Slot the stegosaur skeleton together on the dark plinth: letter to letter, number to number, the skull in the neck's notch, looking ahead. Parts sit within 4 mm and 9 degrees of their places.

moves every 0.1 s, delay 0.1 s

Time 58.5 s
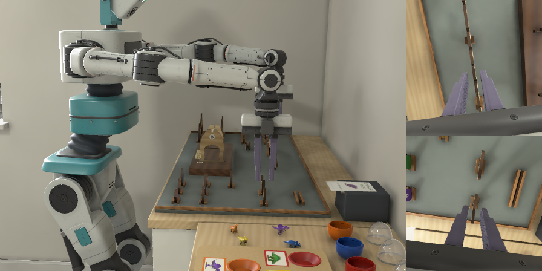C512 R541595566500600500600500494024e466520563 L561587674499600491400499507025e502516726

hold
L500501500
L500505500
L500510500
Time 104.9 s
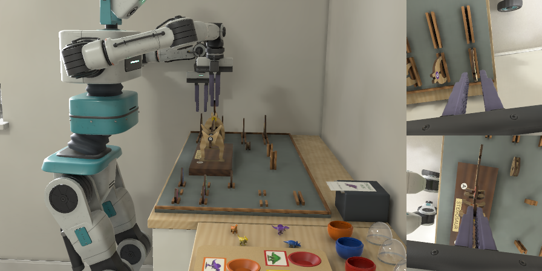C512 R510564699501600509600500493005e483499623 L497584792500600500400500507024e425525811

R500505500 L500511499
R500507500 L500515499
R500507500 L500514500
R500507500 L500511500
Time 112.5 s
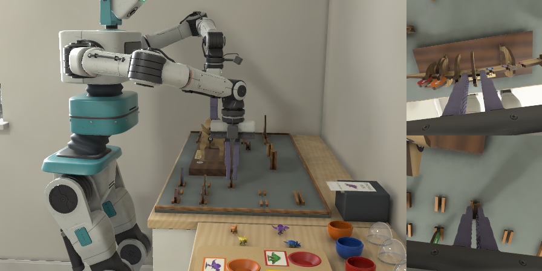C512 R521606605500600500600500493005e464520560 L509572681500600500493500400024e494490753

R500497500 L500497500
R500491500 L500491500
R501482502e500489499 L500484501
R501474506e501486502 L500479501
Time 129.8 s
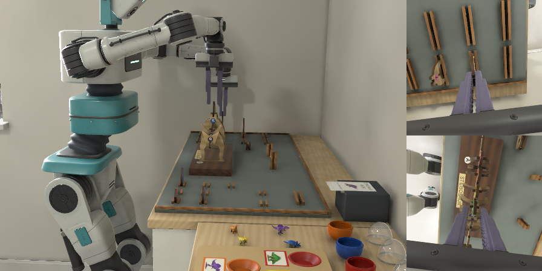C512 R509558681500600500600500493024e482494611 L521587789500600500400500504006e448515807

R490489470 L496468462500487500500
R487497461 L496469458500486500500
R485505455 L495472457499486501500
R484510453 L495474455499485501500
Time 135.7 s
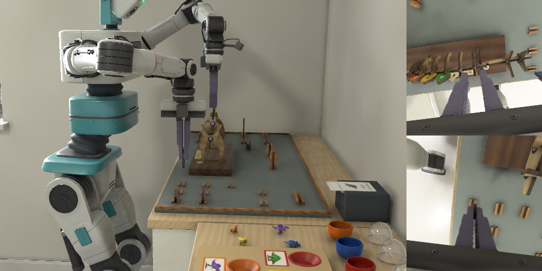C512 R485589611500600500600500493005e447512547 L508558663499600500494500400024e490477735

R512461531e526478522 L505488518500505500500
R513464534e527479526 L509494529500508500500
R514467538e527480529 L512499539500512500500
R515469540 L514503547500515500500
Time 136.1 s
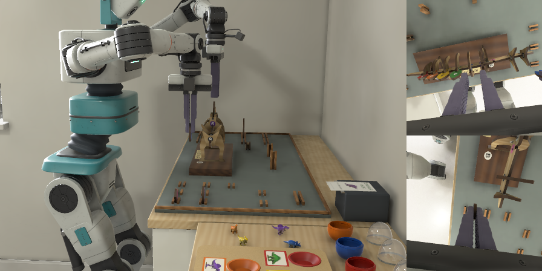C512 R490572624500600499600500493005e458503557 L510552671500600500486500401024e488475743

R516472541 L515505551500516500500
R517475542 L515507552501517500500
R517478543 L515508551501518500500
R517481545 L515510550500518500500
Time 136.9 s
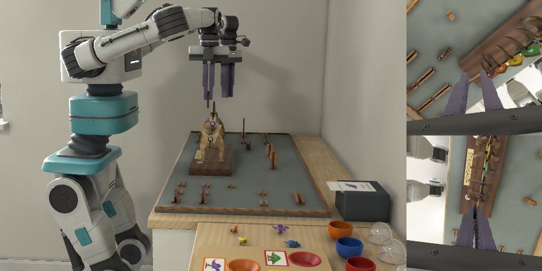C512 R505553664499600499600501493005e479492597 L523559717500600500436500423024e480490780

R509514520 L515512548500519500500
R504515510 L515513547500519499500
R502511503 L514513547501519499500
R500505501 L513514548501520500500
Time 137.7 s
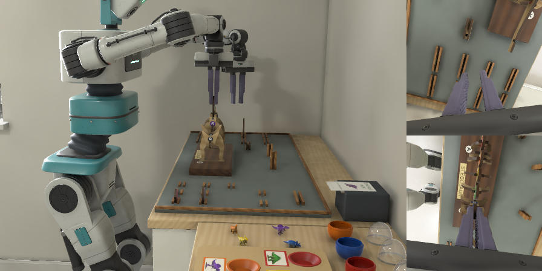C512 R508559672500600500600500493005e481495602 L535570757500600499406500467024e470502794

L514520548501518500500
L514521546501517499500
L512522541501515499500
L510522534501512499500
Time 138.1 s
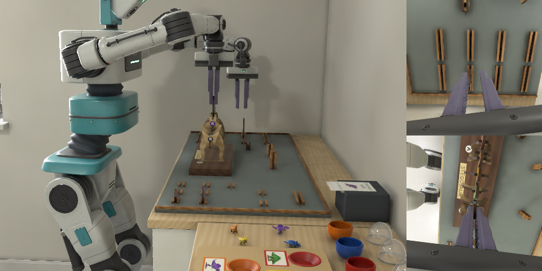C512 R508559672500600500600500493005e481495602 L541579778500600500400500493024e468507796

L508520524500508500500
L505516513500505500500
L502510505
L501504502
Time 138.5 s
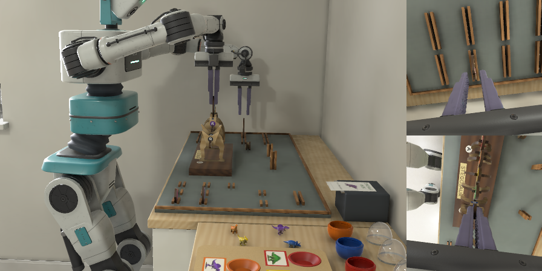C512 R508559672500600500600500493005e481495602 L544588789499600499400500506024e470510796

hold
hold
hold
R500503500 L500505499
R500505501 L500510499
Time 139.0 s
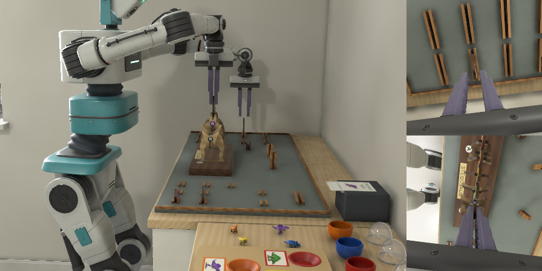C512 R508559672500600500600500493005e481495602 L545589789500600500400500507024e470511796

R500507501 L500513500
R500507500 L500514500e501501499
R500508500 L500511500
R501508500 L500506500
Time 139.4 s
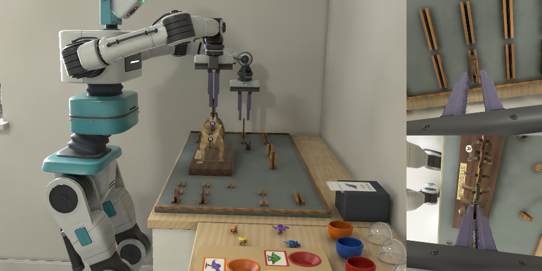C512 R508562672500600500600500494005e482496602 L544595789500600500400500506024e471512795

R500510500
R500511500
R500508500
hold
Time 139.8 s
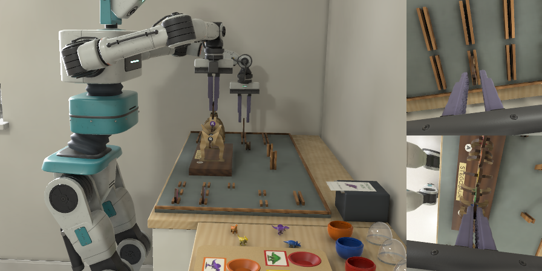C512 R508565672500600500600500493005e482498602 L544595789500600500400500506024e471512795

R500502500
R500501500
hold
hold
R500500500500500500519 L500500500500500500476
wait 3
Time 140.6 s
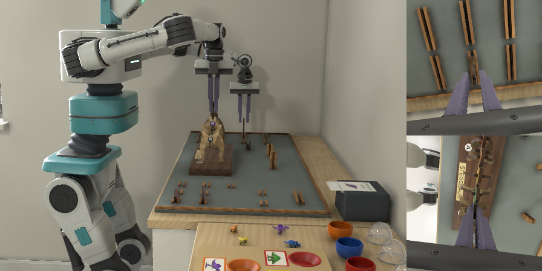C512 R508565672500600500600500493005e482498602 L544595789500600500400500506006e471512795

hold
hold
R500497500 L500497500
R500491500 L500491500
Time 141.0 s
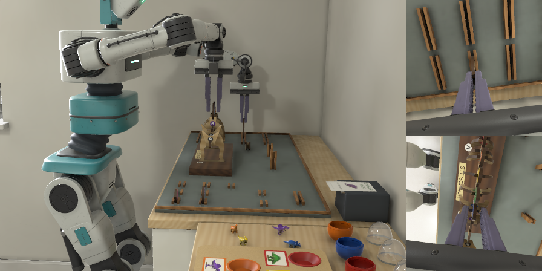C512 R508565672500600500600500493024e482498602 L544595789500600500400500506006e471512795

R500483501 L498482496500498500500
R499478501 L495474490500496500500
R499480498 L490469481500493500500
R500487493 L485467471500490500500
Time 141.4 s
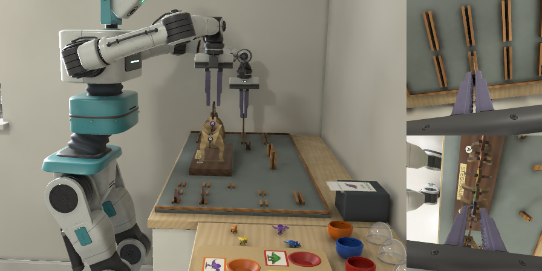C512 R508559673500600500600500493024e481495603 L544588787500600500400500504006e469510796

R499494484 L482467465500488501500
R498499474e493497475 L480468461500487501500
R497503463 L480470459500486501500e497487499
R496506454 L479472458499486501500e500486497
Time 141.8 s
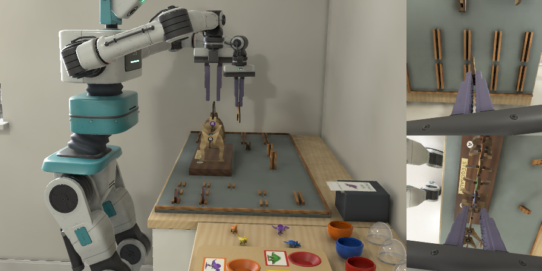C512 R508555664500600500600500494024e478493592 L535572771501600501401501484006e465504798

R496509449 L479473456499486501500
R496511447 L480474456499485500500
R496512447 L481475456500484500500
R496513447 L481476455500484501500
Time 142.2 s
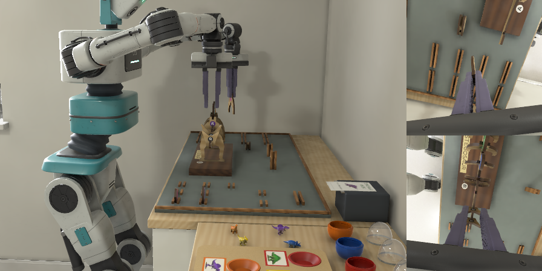C512 R506559645500600500600500494024e473496577 L527562754501600500406501465006e465500797

R496515447 L482477454499484501500e512480484
R496516447500500500500 L483478453499484501500e512478482
R495516448 L484480452499484500500e514478478
R496517448 L485481451499484500500e514478475
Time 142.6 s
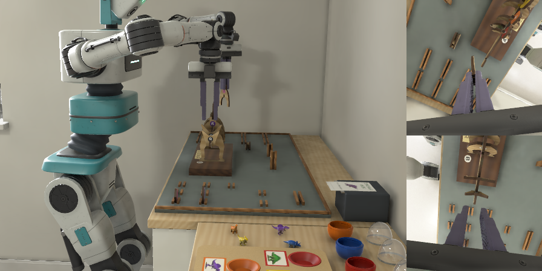C512 R504565621500600501600500494024e461502560 L519552734500600501417501444006e470492790

R496519449 L486482450499484500500e515478471
R496521449 L488483450500483500500e515477467
R496522450 L489485449500483500500e514477464
R496524451 L490487448499484500500e513479461
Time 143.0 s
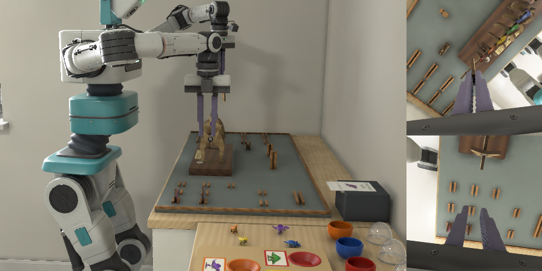C512 R502575596500600501600500494024e444509546 L513543710501600501436501423006e479479773

R496527453 L491490447499485500500e511481459
R497529456 L493493447499485500500e510484456
R497531462 L494497447499485500500e509487454
R498531472 L495502446499485500500e508491453
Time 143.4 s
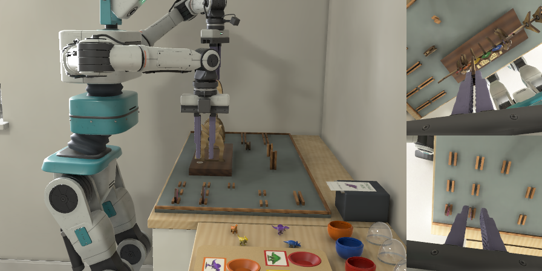C512 R501585578500600501600500494024e435514541 L509539689500600501453501412006e482473759

R499527482 L496510448499485500500e508496453
R500520491 L498519450499486500500e508501455
R500512497 L498529457499487500500
L499539466499487500500
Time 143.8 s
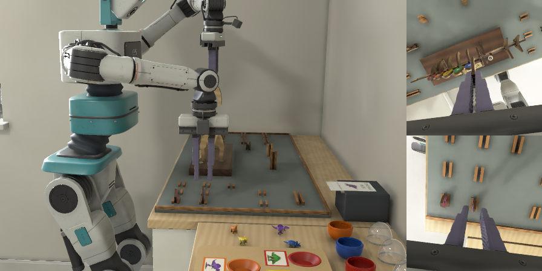C512 R500597569500600500600500493024e432517540 L508543666500600501474501404006e486471738

L499541477499489499500
L500539487500491499500
L500532494500494500500
L500523498499497500500
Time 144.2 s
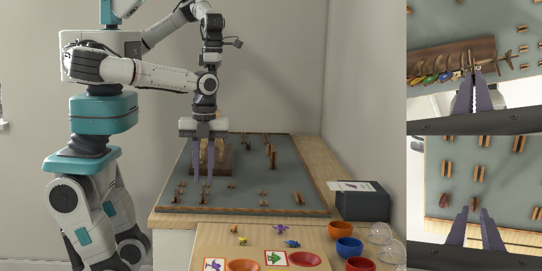C512 R500598569500600500600500493024e432517540 L507560655500600501490501400006e489476726

L500513500
R500500500 L500505500500499500500
L500500500
hold
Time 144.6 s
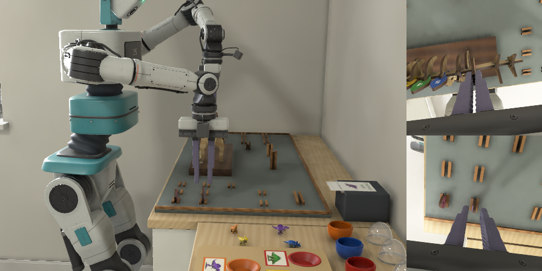C512 R500598569500600500600500493024e432517540 L507567654500600500494500400006e491479725

hold
hold
R500506500 L500502500
R500511500 L500505501500501500500
R500515500 L500507501
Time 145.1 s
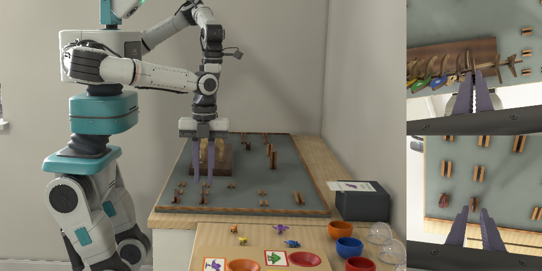C512 R500599569500600500600500494024e432518540 L507567654500600500494500400006e491479725

R500515500 L500507500
R500514500 L500509500
R500510499 L500512500
R500507500 L500514500
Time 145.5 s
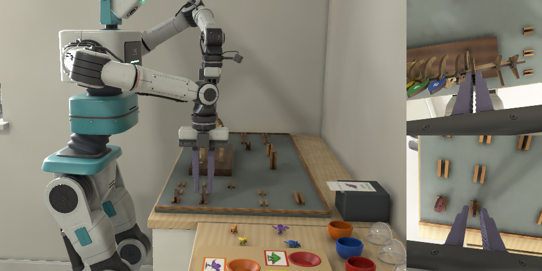C512 R500606569500600500600500493024e433520541 L507571654500600500493500400006e492481724

R500504500 L500515500
R500502500 L500511500
hold
L500502501
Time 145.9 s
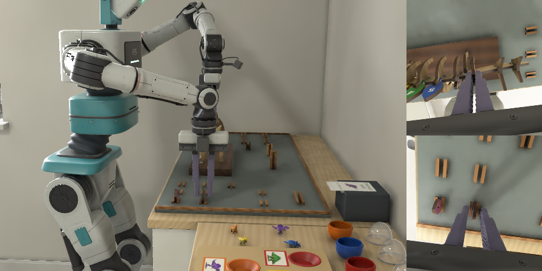C512 R500607569500600500600500493024e433520541 L507574654500600500493500400006e493482724

L500501501
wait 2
R500500500500500500476 L500501500500500500518
hold
R500500500
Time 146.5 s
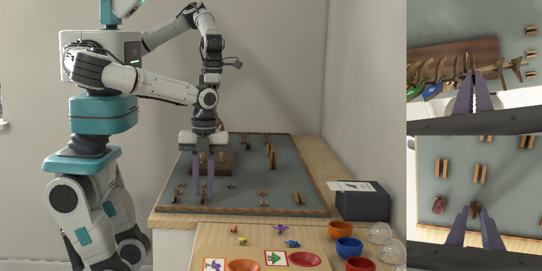C512 R500607569500600500600500494024e433520541 L507574654500600500493500400006e492482724

hold
L500500500
hold
R500496500 L500496500
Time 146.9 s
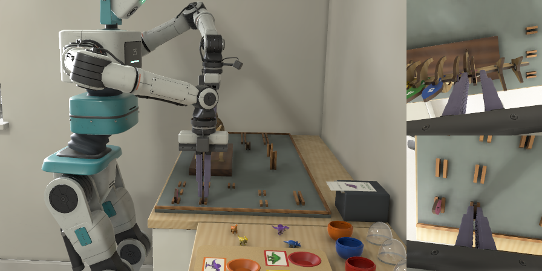C512 R500607569500600500600500494005e433520541 L507575654500600500493500400024e493482724

R500491500 L500490500
R500482503 L500480501500501500500
R501474507 L501471501500503500500
R502467515e504489502 L503465506500507500500
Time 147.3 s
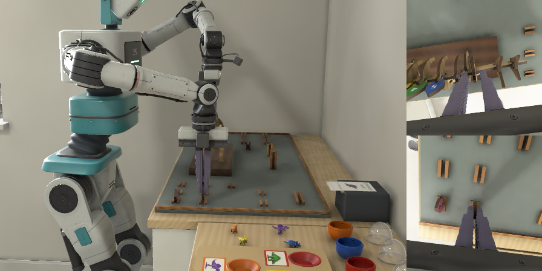C512 R500603570500600500600500494005e433519540 L507570655500600500492500400024e492480725

R502464526e510487504 L507464514500512500500
R503463534e515487506 L512470524500515500500
R503466540e520486509 L516481534500517500500
R503470544 L519492538500518500500e500502533
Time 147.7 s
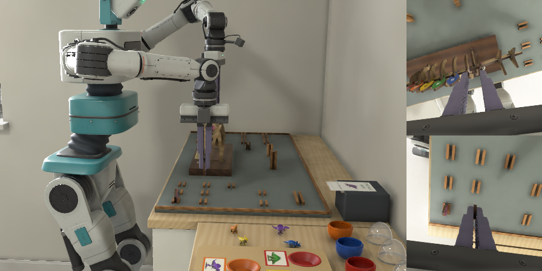C512 R501588580501600500600499493005e436514542 L510556660500600500477500403024e490476732

R503473546 L520502540501519501500
R504474547 L520508539501519500516
R505477547 L518513537500519500500
R504479548 L518515536500519500500
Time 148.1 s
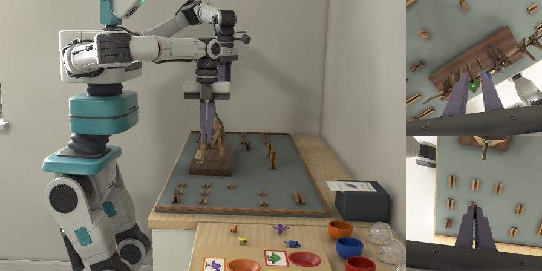C512 R503574602500600500600500493005e451506550 L519556679500600500447500415024e490481750

R504480550 L517516535500519500500
R505481550 L517518533500519500500
R504483550e528484533 L517519532501519499500
R504484551 L516520532501519499500
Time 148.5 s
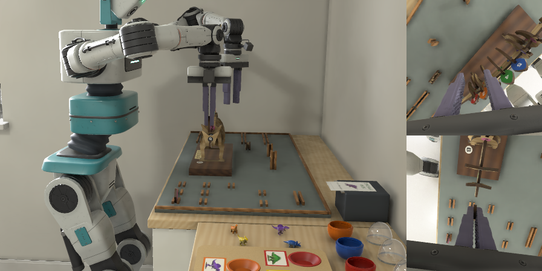C512 R504566621500600500600500494005e461502560 L526562693500600499428499431040e491486759

R504486551 L515521532500519500500e497513519
R505488551 L516523532500519500500
R505491551 L516524531500519500500
R504495547 L515526530500519500500
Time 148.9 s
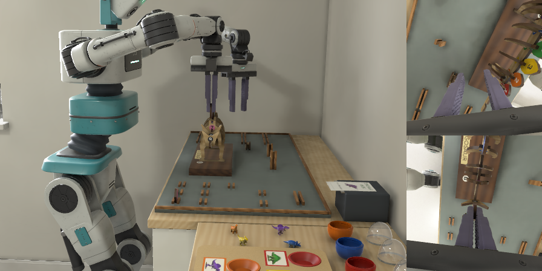C512 R506560644500600500600500493005e473496577 L533571707500600500411500455040e490493767

R503499540 L516529531500519499500
R503504530 L516531531500519499500
R502508518 L515534530500519500500
R501508508 L513535526501518500500
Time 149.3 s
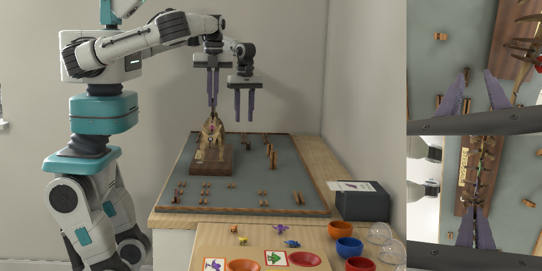C512 R507559661500600500600500494005e479495592 L540584720500600499402500482040e489501774

L510534520501515499500
R500501500 L507528513500511499500
L504520507500506499500e501506500
L502512503
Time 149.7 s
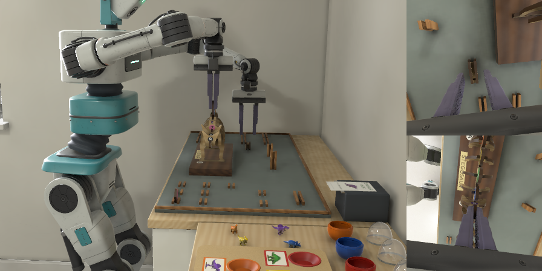C512 R508561663500600500600500494005e480496594 L544598729500600500400500505040e489509776

L500505500
L500501500500500500500
hold
hold
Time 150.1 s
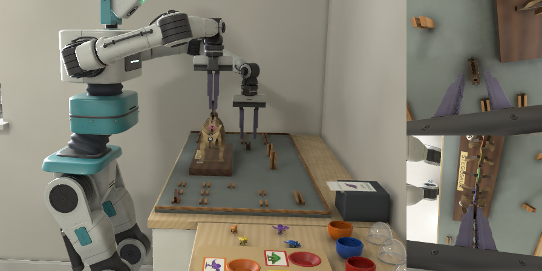C512 R508561663500600500600500494005e480496594 L545601730500600500400500506040e489510775

R500502500
R500505500
R500507500
R500507500
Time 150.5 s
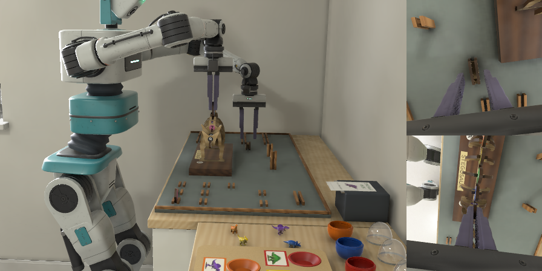C512 R508563663500600500600500494005e480496593 L545601730500600500400500506040e489510775

R500507500
R500508500
R500510500
R499511500
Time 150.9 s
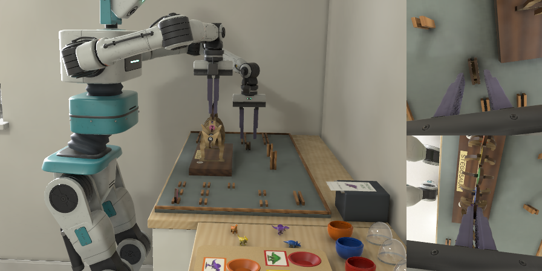C512 R508566663500600500600500494005e480498593 L544601730500600500400500506040e489510775

R499509500
hold
R500502499
R500500499
hold
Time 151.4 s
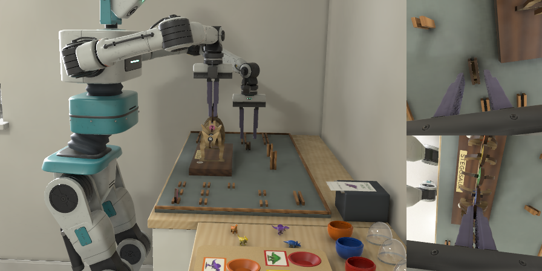C512 R508568664500600500600500494005e481499593 L545601730500600500400500506040e489510775

hold
R500500500499500500519
hold
R500500500500500500500
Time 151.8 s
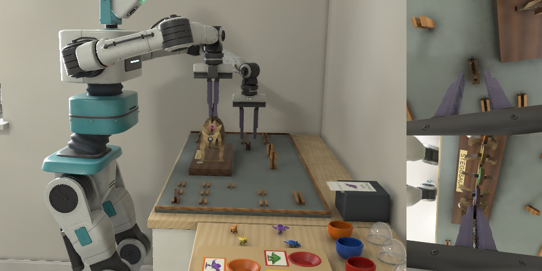C512 R508568663500600500600500494005e481499593 L545601730500600500400500506040e489510775

hold
hold
hold
R500497500
